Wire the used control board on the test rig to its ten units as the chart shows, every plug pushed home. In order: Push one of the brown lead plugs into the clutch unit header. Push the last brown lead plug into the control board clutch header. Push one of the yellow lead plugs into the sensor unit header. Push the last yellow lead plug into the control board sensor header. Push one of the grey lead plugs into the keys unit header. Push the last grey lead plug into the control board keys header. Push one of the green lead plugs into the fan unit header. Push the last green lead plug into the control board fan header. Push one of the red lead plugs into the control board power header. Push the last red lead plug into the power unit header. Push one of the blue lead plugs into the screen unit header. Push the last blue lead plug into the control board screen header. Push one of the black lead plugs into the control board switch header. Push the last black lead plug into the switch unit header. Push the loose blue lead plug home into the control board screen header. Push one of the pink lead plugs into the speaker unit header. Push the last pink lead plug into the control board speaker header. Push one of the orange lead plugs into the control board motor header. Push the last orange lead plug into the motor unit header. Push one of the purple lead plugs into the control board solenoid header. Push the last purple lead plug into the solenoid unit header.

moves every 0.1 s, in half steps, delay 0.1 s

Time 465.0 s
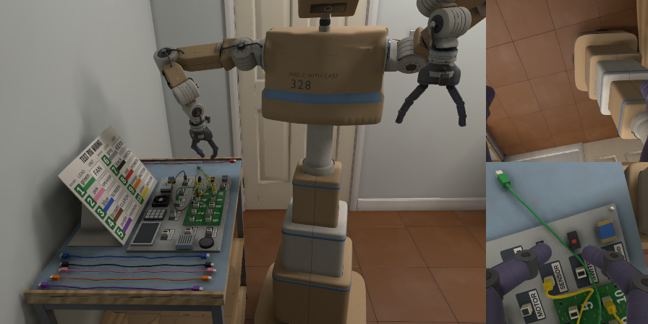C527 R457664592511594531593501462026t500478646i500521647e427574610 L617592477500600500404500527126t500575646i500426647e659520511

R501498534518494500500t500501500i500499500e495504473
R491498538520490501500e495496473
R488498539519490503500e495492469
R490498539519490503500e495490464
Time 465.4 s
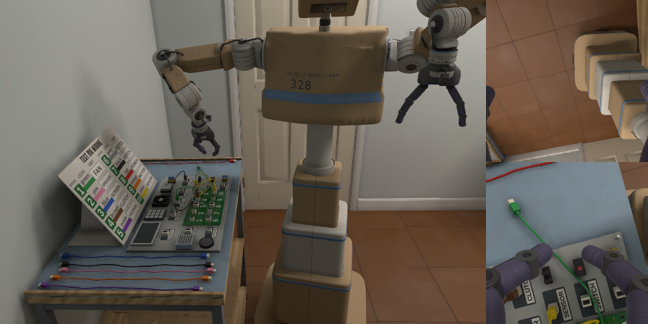C527 R458665600510590543594506466025t500479646i500521647e427574605 L617592477500600500404500527126t500575646i500426647e659520511

R483498543521480503500e496490454
R469498549524466505500e499494439
R460502554522456509500e503506435
R460508554516450512500
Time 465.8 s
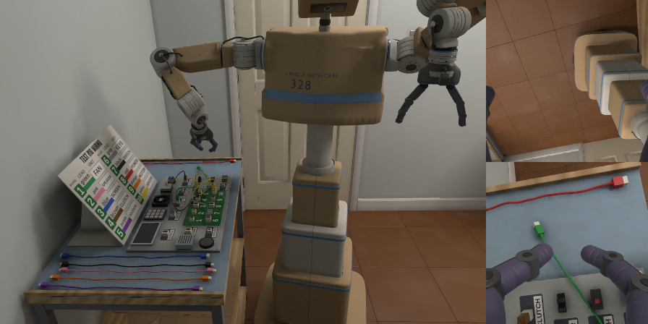C527 R453665609500582557598512482024t500479646i500520647e426573596 L617592477500600500404500527126t500575646i500426647e659520511

R466524552507446512500
R473544547501446512500
R484554532497452510500
R495558520498460508500
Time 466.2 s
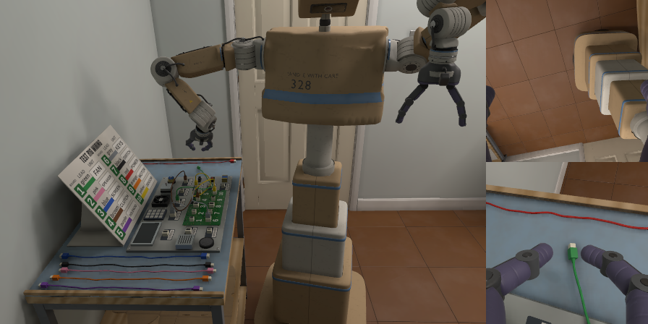C527 R444672620469577556595521524024t500479646i500520647e430584582 L617592477500600500404500527126t500575646i500426647e659520511

R502552510497474505500
R505544504497488501500
R504526502
hold
